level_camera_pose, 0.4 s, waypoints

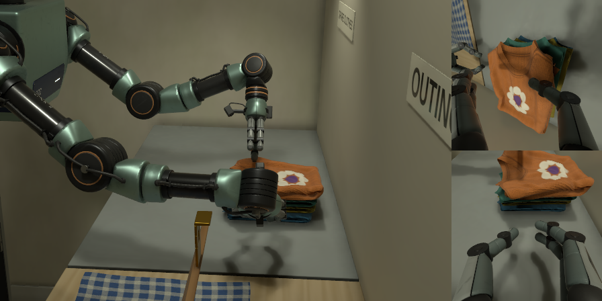R 86 554 1185, 8 58 81, 100 -7 -5, 26, tips 0 -22 145, 12 21 147, -12 21 146. L 83 504 1422, -3 85 -52, 4 52 85, 84, tips 0 11 142, 12 -90 138, -12 -90 139. Base. Camera 628, 1 33 95, 100 -2 0
R521639546508558581600493495026t500500500i500500500m500500500 L521626606497585448504552585084t500500500i500500500m500500500 B500500500

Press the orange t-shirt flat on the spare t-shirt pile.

L521631605497585448504552585084m500501499
